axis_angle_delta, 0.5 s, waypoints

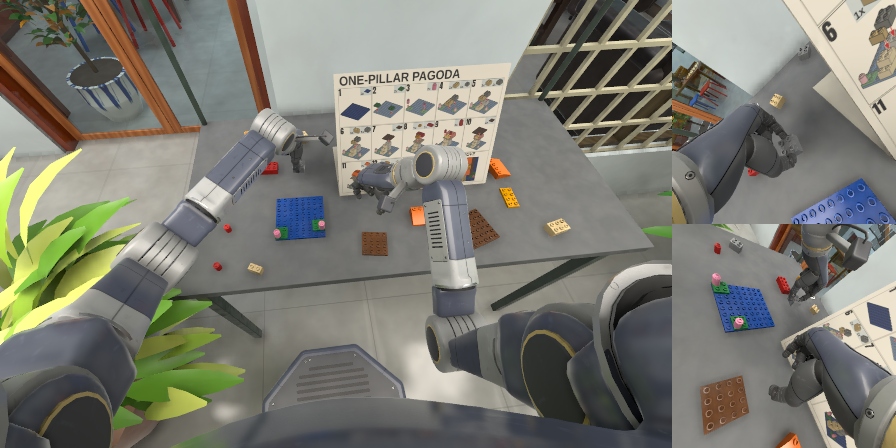R 487 -135 75, 0 1 -100, 77 64 1, 33, tips 15 14 124, 15 80 125, 6 44 74, -10 40 66, -22 39 60. L 655 32 56, 0 0 -100, -99 13 0, 15, tips 15 -26 124, 15 -66 125, 6 -45 63, -10 -42 56, -22 -41 51. Base. Camera 101 -8 644, 51 -6 -86, -12 -99 0

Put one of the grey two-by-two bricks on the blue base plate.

right position: 0.8 -14.6 -0.5; rotation: -0.06 0.01 -1.00 8.0; thumb: 0.0 0.0 0.0; index: 0.0 -0.1 0.0; middle: 0.0 0.0 0.0; little: 0.0 0.0 0.0
left position: -4.9 0.1 1.4; rotation: 0.00 0.00 -1.00 32.2; gripper: 0.0; thumb: 0.2 -2.4 -0.8; index: 0.4 2.2 -0.8; middle: 0.0 0.0 0.0; ring: 0.0 0.0 0.0; little: 0.1 0.0 0.0
base: 0.0 0.0 0.0
